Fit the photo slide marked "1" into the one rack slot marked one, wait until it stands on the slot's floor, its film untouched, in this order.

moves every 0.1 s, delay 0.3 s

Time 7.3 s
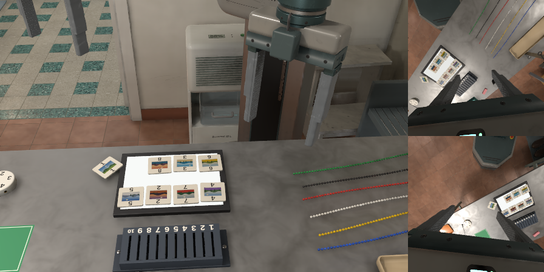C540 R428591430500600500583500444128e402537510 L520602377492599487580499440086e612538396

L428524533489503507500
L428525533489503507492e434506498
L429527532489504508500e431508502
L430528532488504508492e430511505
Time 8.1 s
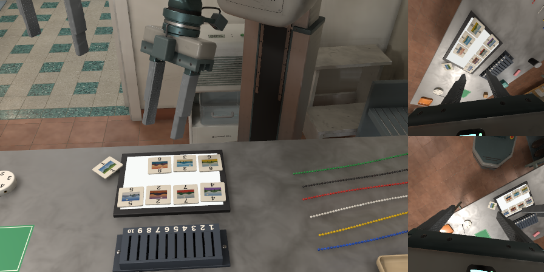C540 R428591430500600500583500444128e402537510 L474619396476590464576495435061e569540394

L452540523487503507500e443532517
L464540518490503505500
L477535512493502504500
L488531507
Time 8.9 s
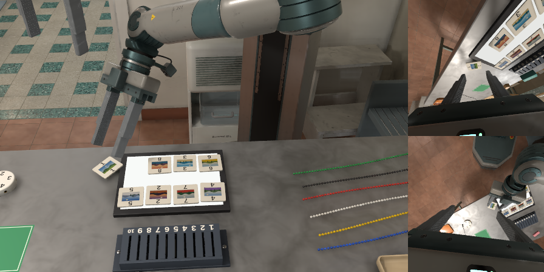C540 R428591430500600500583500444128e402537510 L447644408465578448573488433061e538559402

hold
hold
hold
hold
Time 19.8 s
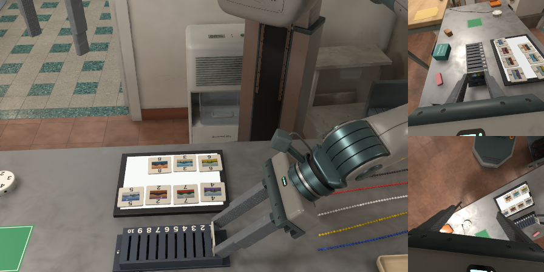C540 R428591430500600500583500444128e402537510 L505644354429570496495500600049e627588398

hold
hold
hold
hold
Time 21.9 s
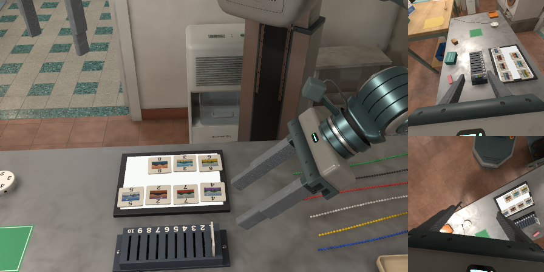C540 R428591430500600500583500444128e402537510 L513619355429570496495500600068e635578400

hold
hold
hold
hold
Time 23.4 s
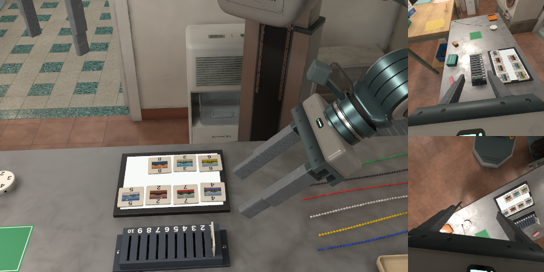C540 R428591430500600500583500444128e402537510 L513617355429570497495500600068e635577400

hold
hold
hold
hold
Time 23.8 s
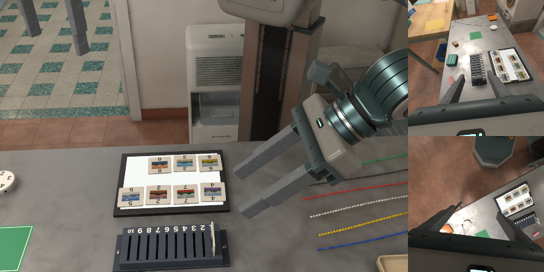C540 R428591430500600500583500444128e402537510 L513617355429570497495500600068e635577400

hold
hold
hold
hold
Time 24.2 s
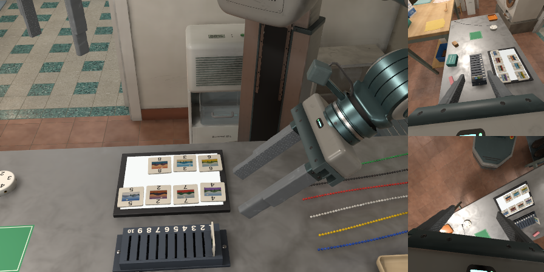C540 R428591430500600500583500444128e402537510 L513617355429570497495500600068e635577400

done
